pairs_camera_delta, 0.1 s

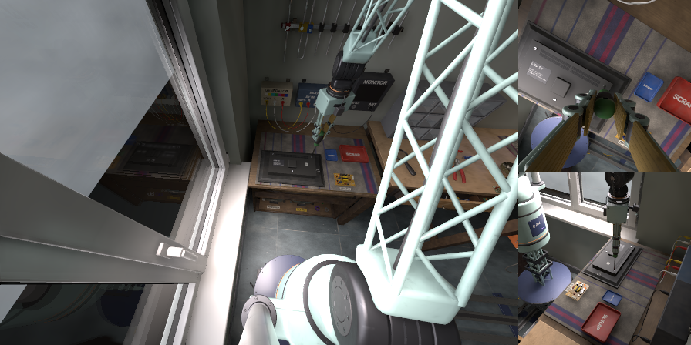R 312 -192 888, 0 54 84, 96 -23 15, 31. Camera 882, 0 -54 -84

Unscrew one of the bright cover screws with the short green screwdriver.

position x=-1 y=+3 z=+2 rotation rx=-0.1 ry=-11.4 rz=-17.6 grip=-30
